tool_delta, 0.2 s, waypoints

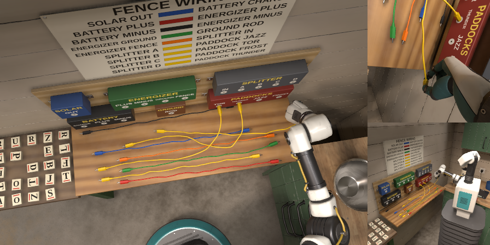R 438 1167 359, 60 72 34, -78 43 46, 1, tips 14 36 124, 20 58 126, 6 45 62, -10 44 56, -22 42 50. Base. Camera 1293, 0 96 27, 100 0 0

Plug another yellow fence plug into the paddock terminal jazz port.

R484494473483504491499t502520492i500480492m500500500r500500500l500500500 B500500500
